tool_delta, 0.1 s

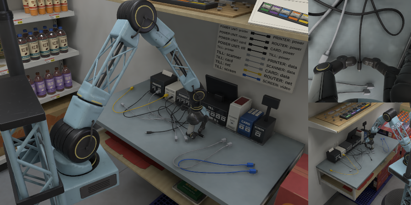R 250 844 1173, 15 98 14, 69 -20 69, 14, tips 0 -20 157, 30 124 157, 0 17 160, -30 125 157. Base. Camera 851, 1 49 87, 100 -2 0

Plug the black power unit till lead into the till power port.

R499501503499500500491t500504500i500500500m500494499r500500500 B500500500
